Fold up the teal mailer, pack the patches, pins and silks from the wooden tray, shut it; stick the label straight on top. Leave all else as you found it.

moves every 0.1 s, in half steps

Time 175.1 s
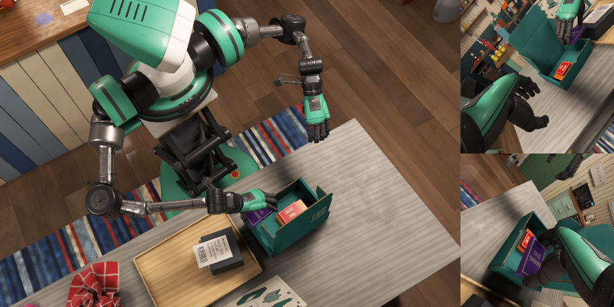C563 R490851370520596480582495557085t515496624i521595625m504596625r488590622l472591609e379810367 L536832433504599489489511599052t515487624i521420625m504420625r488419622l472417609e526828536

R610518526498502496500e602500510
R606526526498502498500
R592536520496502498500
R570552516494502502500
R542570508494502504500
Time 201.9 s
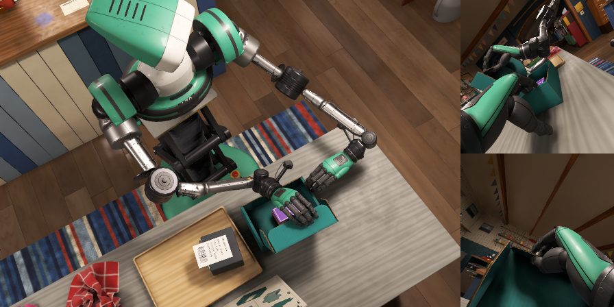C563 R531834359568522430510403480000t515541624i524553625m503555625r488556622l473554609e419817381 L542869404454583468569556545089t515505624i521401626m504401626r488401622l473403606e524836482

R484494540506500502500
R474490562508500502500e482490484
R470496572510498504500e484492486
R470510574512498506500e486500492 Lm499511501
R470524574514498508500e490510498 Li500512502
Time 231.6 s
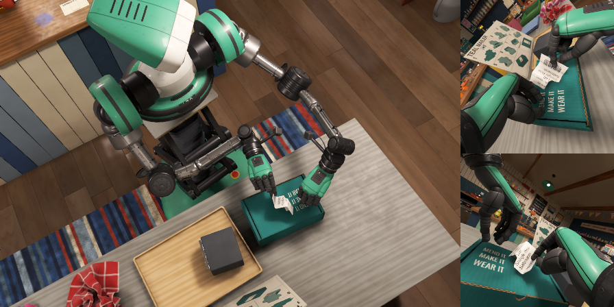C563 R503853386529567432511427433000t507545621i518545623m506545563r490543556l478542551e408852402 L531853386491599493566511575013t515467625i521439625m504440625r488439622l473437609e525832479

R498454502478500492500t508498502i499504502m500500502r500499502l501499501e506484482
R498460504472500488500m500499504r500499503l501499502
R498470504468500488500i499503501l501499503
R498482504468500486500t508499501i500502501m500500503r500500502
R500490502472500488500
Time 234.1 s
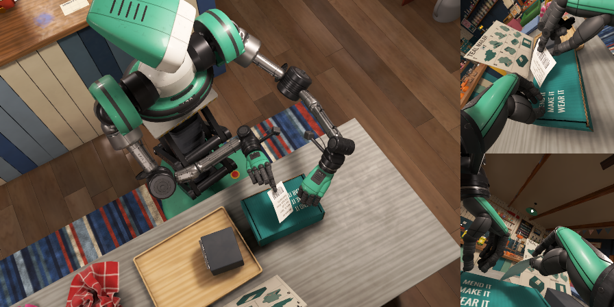C563 R503841386535539415501409458000t516536625i517554626m506544574r490540566l479539559e409849398 L531853386491599493566511575013t515467625i521439625m504440625r488439622l473437609e525832479

Rt500505499i500497498m500500498r500500498l500500499
Ri500498498m500500497r500500497l500500498
Rt500508499i500497499m500500497l500500497
Rm500500497r500500497
Rm500500497l500501498
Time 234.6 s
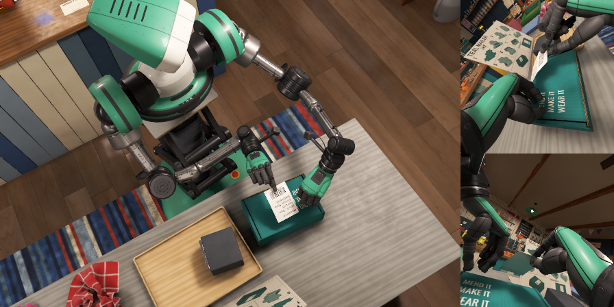C563 R503841386535539415501409458000t515538625i517550625m506544571r490540563l478539557e409849398 L531853386491599493566511575013t515467625i521439625m504440625r488439622l473437609e525832479

Rr500501498
hold
R498516498500504500500
R496532496500506500500e496520522
R494544496500508500500e494524528
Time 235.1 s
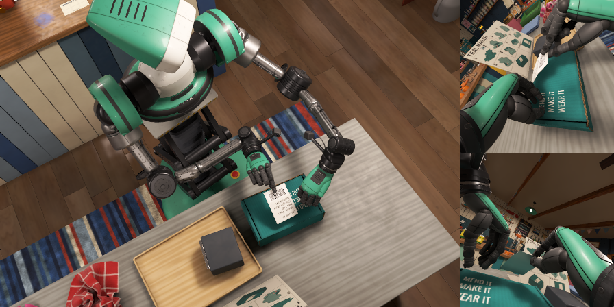C563 R502843386534539414500409458000t515539625i517550625m506544569r490541561l478540555e409851400 L531853386491599493566511575013t515467625i521439625m504440625r488439622l473437609e525832479

R496548498504506502500
R498542498508504502500
R498538500514502504500
R498534500520500506500
R500530502522500508500
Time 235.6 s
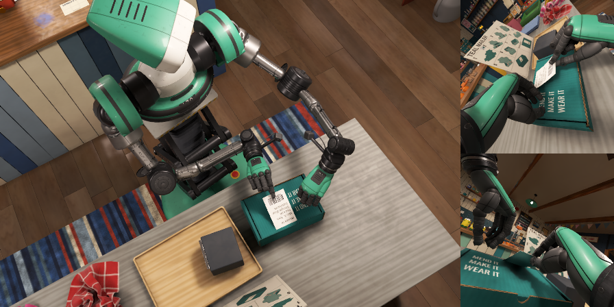C563 R501854385530547417501413451000t515539625i517551625m506544569r490541561l478540555e408854404 L531853386491599493566511575013t515467625i521439625m504440625r488439622l473437609e525832479

R500520502516500506500
hold
hold
hold
R500502502 L474500480502498498500
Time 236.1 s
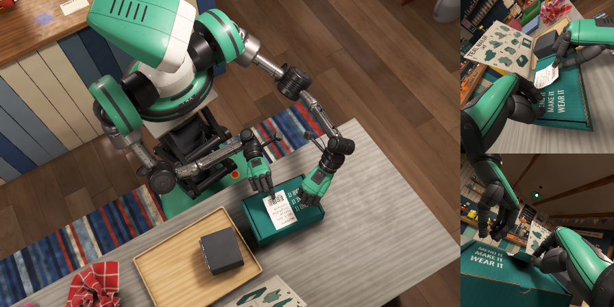C563 R501856386528554421503417445000t515539625i517551625m506544569r490541561l478540555e407855406 L531853386491599493566511575013t515467625i521439625m504440625r488439622l473437609e525832479

R500504502500502500500 L450500460504496496500
R500512504 L434500446504496496500
R498518502 L436504446502494496500
R498522504 L440510450502494494500
R498522504 L446514458502494494500
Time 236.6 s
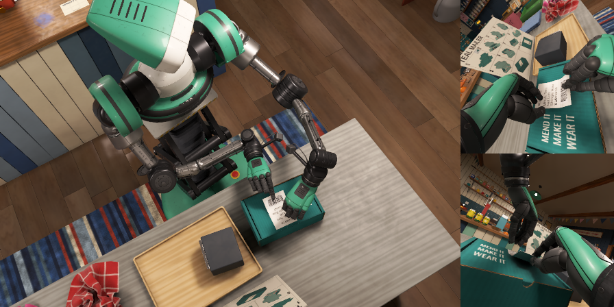C563 R501858386528554420502417445000t515539625i517551625m506544569r490541561l478540555e408856407 L518853375494600496563507577013t515467625i521439625m504440625r488439622l473437609e520832471

L460524470502496496500
L474536482502496496500
L488544492
L496546498
L500532500
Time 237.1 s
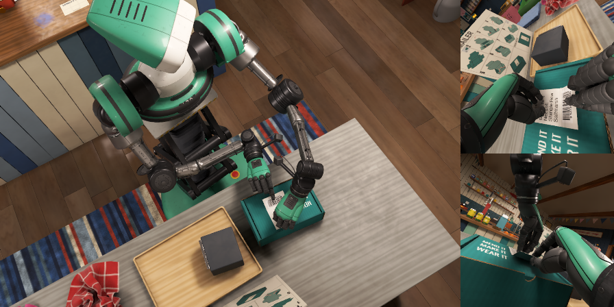C563 R501860387528554420503417445000t515539625i517550625m506544569r490541561l478540555e407856407 L511860370498600497561504579013t516467624i521439625m504440625r488439622l473437609e517834468

L500530502502500500500
R500502500
hold
Rt501508498m500500499r500500499l501500499 L500528500
Rt500504499i500498500 L500526500
R500500498t500499500i500501500m500500501r500500501l500500501 L500524500
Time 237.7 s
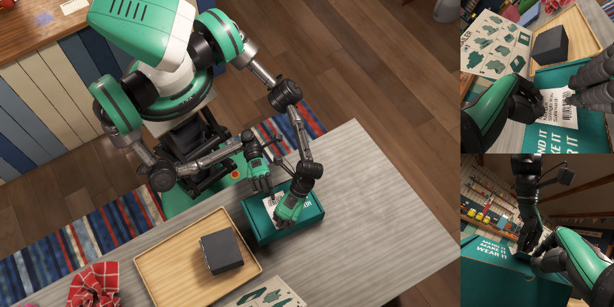C563 R501861387528554420502417445000t515539625i517551625m506544568r490541560l479540555e407856407 L511860370499600498561503579012t515467624i521439625m504440625r488439622l473437609e517834467

R500498496m500500501r500500501l499500501 L500522500t499501501
R500496496t500498500i500501501e504494492
R502496496t500498500i500502501
R502496496t499497500i499503501
R500498500t499493499i498509500m500500502r500500502l501500501
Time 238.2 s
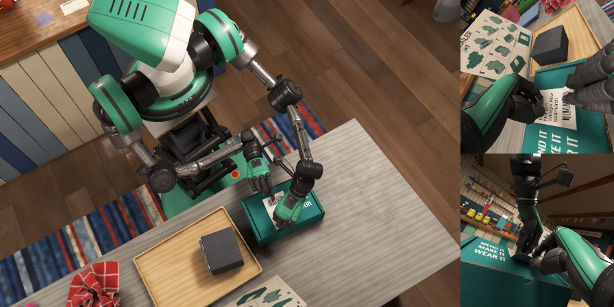C563 R501859387528554420502417445000t515535626i517553626m506544569r490541561l478540556e408855406 L511860370498600498561503579013t515467625i521439625m504440625r488439622l473437609e517834467

R496500508t499490498i498511499m500500503l501500502
R492500516i499508499m500500504r500499503
R490500528t499496498r500500502l500500502
R488498538m500500502r500500502
R486496544t499501499e494516526 Lt494499499
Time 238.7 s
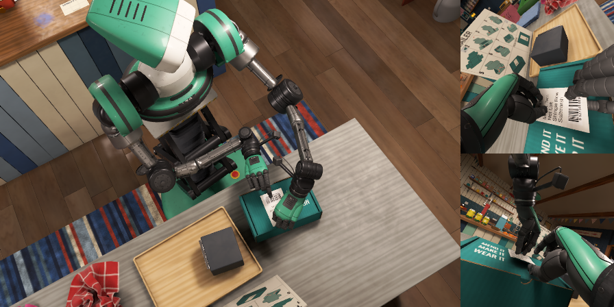C563 R499859390527553420502416445014t516524624i515563625m506544573r490541565l478540558e407857407 L511860370498600498561503579013t520468625i521439625m504440625r488439622l473437609e517834467

R488494538l500499501e492518528 Lt492499499
R492496526t498503499 Lt491499499
Rt498503499 Lt490500500
Rt498504499l501500500 Lt490501500
Rt500503501 L504520500t491502500
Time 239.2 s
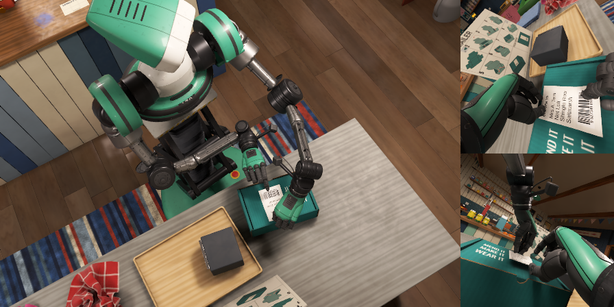C563 R497858395528553420502417445012t514526623i515563625m506544574r490541566l478539559e406859411 L511860370498600498561503579010t516465624i521439625m504440625r488439622l473437609e517834467

Rt501504501 Lt492503500
hold
R504506496 Lt495503501
R506506496 Lt496504501
hold
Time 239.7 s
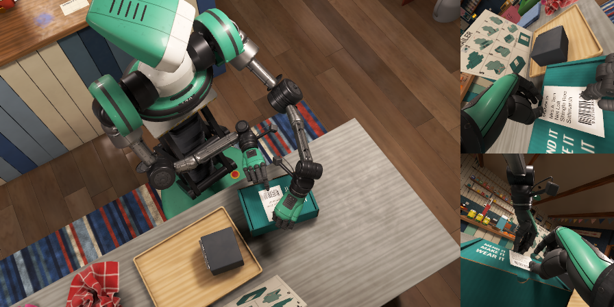C563 R497858395528554420502417445008t515531624i515563625m506544574r490541566l479540559e406859411 L511860370498600497561503579010t511465623i521440625m504440625r488439622l473437609e517834468

R504504496 Lt498505501
Lt500505502
Lt501505502
Lt502506502m500499500r500499500l500499500
R476492496500492500500 L502508502500506500500t502512502i500495500m500495500r500495500l500495500
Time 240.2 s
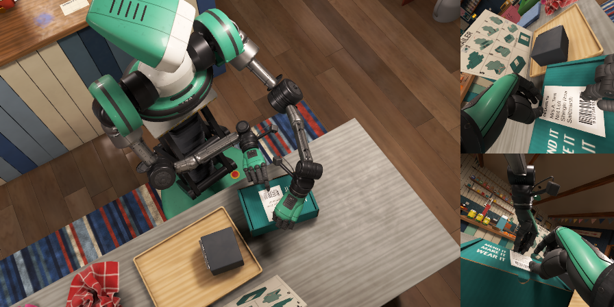C563 R497858395528554420502417445008t515531624i515563625m506544574r490541566l479540559e406859411 L511860370498600497561503579011t511465624i521439625m504439625r488439622l473437609e517834467

R438472492498480498500 L500488504500514500500t503513502m500495500
R406456492496474496500e380512456 L490480512500518502500t503514501r500496500
R394450496496478496500 L476482526500518502500t502505500
R418462502496488496500 L474506532500514500500t501497499
R460482502498496498500 L484528526500510500500t500495499e506512520
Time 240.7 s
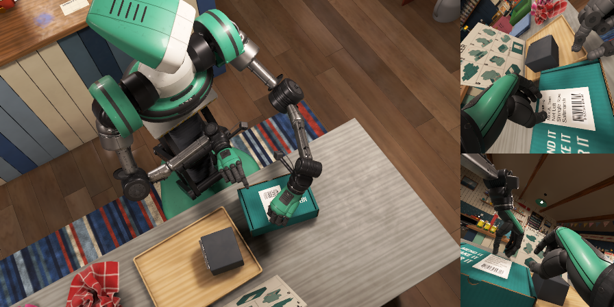C563 R478848394542551425509416447008t515531624i515563625m506544574r490541566l479540559e382860402 L507857374498600498570503571028t515477625i521434625m504434625r488434622l473432609e518834469

L496534514t500495499
L502522504502502500500
L498502506502500500500
L494486516
L492478530498500502500
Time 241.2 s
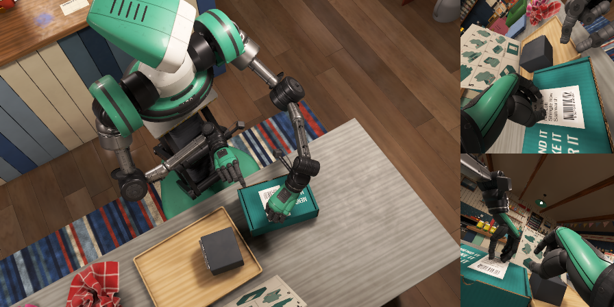C563 R478848394542551425509415447008t515531624i515563625m506544574r490541566l479540559e381860402 L506860377498600498572502569023t515472624i521434625m504435625r488434622l473432609e519835471

L488484542
L490508540502500500500
L492530526
L496534510
hold
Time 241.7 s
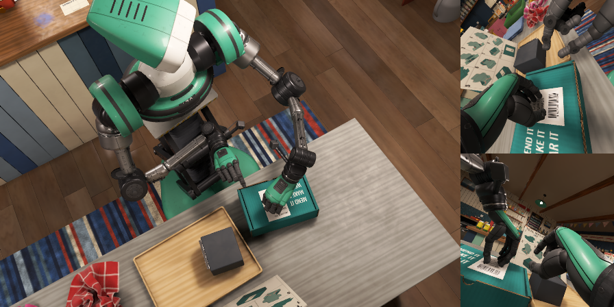C563 R478848394542551425509415447008t515531624i515563625m506544574r490541566l479540559e381860402 L504861384498600498572503569023t515472624i521434625m504435625r488434622l473432609e520839478

L498500506
L496484516
L492478530498500502500
L488484542
L488508540500500500500
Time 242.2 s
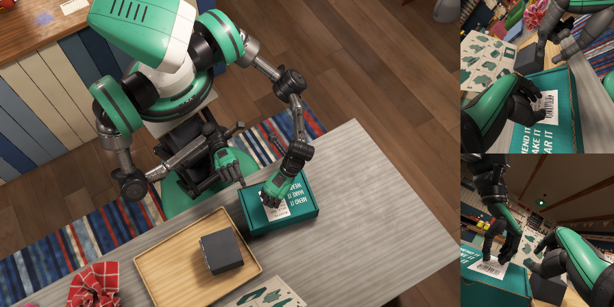C563 R478848394542551425509415447008t515531624i515563625m506544574r490541566l479540559e381860402 L503858388498600498572503569023t515472624i521434625m504435625r488434622l473432609e522840483

L492528526504500498500
L496534512
hold
L504484502
L512442506
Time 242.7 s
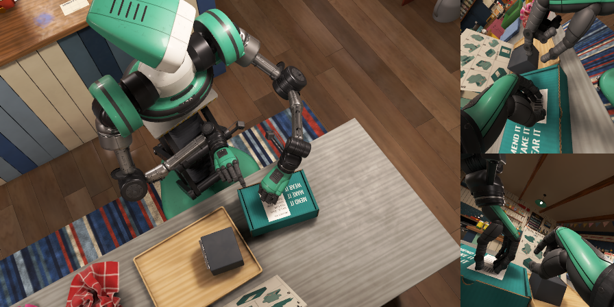C563 R478848394542551425509415447008t515531624i515563625m506544574r490541566l479540559e381860402 L502860393499600500572501569023t515472624i521434625m504435625r488434622l473432609e522841486

L512430506
L506458506
hold
hold
hold
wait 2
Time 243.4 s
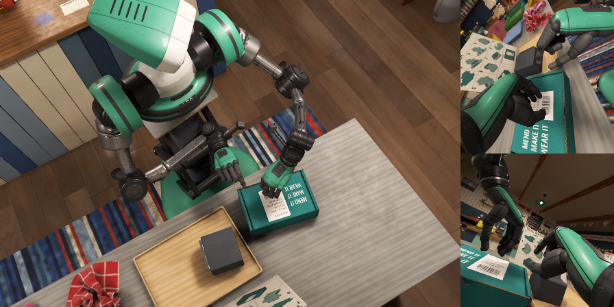C563 R478848394542551425509415447008t515531624i515563625m506544574r490541566l479540559e381860402 L503851394499600499572501569023t515472624i521434625m504434625r488434622l473432609e524838485

R498500502
R496500504 L500500500
hold
hold
hold
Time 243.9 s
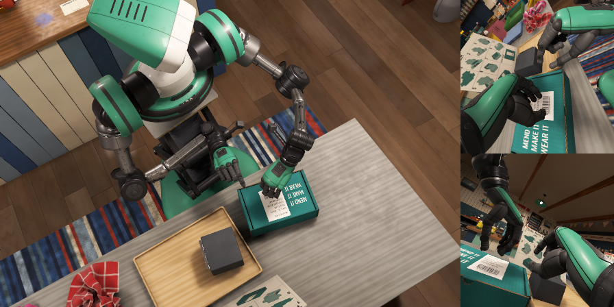C563 R477848394542551425509415447008t515531624i515563625m506544574r490541566l479540559e381860402 L503851394499600499572501569023t515472624i521434625m504434625r488434622l473432609e524838485

L500512464498512500500
L500520428498524502500
L500526410498530502500
L500532418498528500500
L502542444498522498500
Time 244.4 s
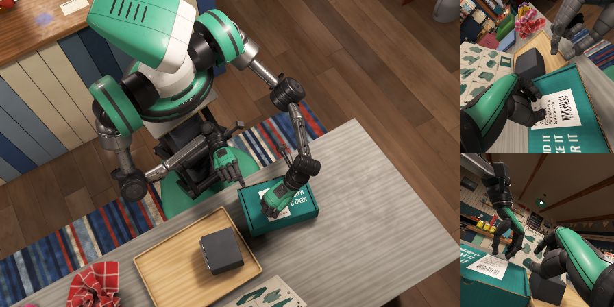C563 R477848394542551425509415447008t515531624i515563625m506544574r490541566l479540559e381860402 L503856377497600499584503554023t515472624i521434625m504434625r488434622l473432609e519833469

L502546470498514498500
L502534490
hold
hold
L500512500500502500500
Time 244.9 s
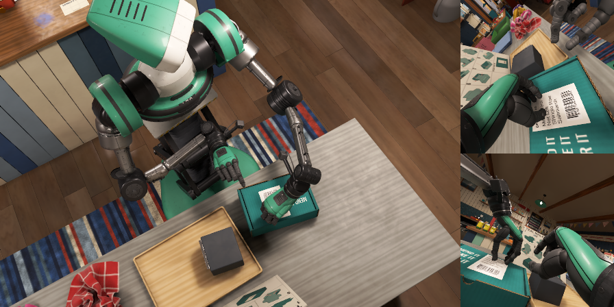C563 R477847395542551425509415448008t515531624i515563625m506544574r490541566l479540559e381860402 L503860375498600498586503550023t515472624i521434625m504435625r488434622l473432609e516832465

hold
Lm500499500
Lt499500501
R494500498496500498500t500494500i500506500 L502488500t499507501i500493500m500492501r500494500l500493500
R478496500488500494500t500488500i500512500 L504448504498500502500t499514500i500486500m500488500r500489500l500488500
R466492500480502492500t500484500i500516500 L516418518496500502500t500519500i500483500m500484500r500488500l500485500
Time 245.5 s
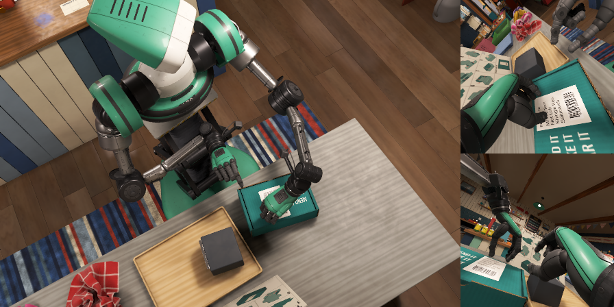C563 R476847394543548423507414450016t515525624i515568625m506544574r490541566l479540559e379860401 L504857375498600498587503549035t514478625i521428625m504428626r488428622l473426610e517831464

R460490500478504492500t500483500i500517500 L534418544496498502500i500487500m500487500r500487500l500486500
R460490502478504492500t500488500 L554436566496498500500r500490500
R462492502478502492500e462496500 L568456580
R464492500476502492500e460498504 L574470584498498500500
R464492498476502492500 L574480586l499499499
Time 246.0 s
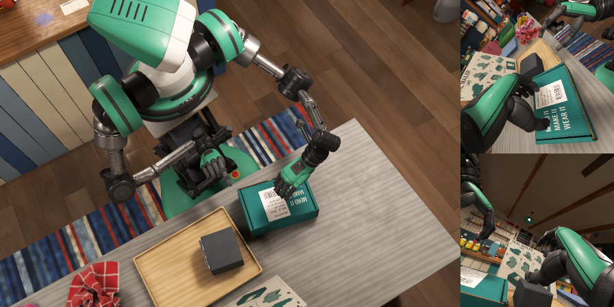C563 R466843394544529415500405468041t515509624i515585625m506544574r490541566l479540559e370858400 L517841391498600494586505551062t515492625i521415625m504415626r488414622l473411609e525829476

R462492498478504492500 L574486586500498500500
R462492498478504490500 L574490588502496500500l499498499
R472494500482504492500 L558492570l499497499
R486498500 L530496538l500497499
L508502510
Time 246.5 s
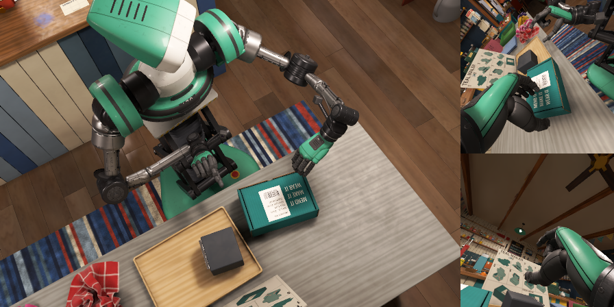C563 R458840394543512410494402484041t515508624i515585625m506544574r490541566l479540559e365856398 L532838409498600494585505552062t515492625i521415625m504415626r488414622l473413610e531829491

Ll499497499
Ll499497499
hold
hold
hold
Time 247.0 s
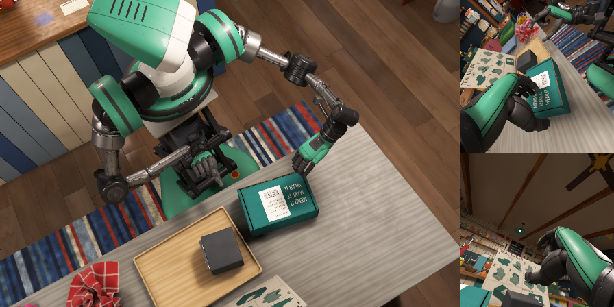C563 R458840394543512410494402484041t515508624i515585625m506544574r490541566l479540559e365856398 L532838409498600495585505552062t515492625i521415625m504415626r488414622l473413610e531829491

hold
hold
hold
hold
hold
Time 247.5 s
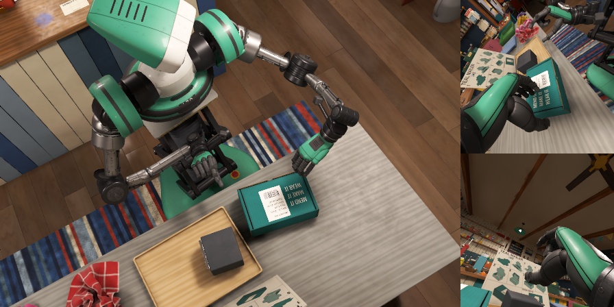C563 R458840394543512410494402484041t515508624i515585625m506544574r490541566l479540559e365856398 L532838409498600495585505552062t515492625i521415625m504415626r488414622l473413610e531829491

done
